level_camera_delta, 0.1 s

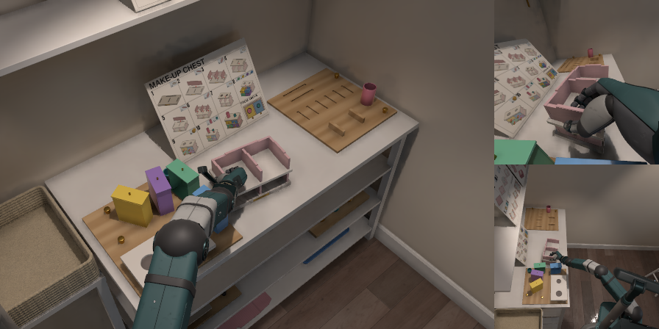R -69 1084 977, -44 64 63, 84 4 55, 27, tips 15 26 124, 21 68 126, 4 68 125. Base. Camera 1980, 0 73 69, 100 0 0

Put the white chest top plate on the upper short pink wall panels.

R499478500500500500529t500485500i500515500m500515500 B500500500
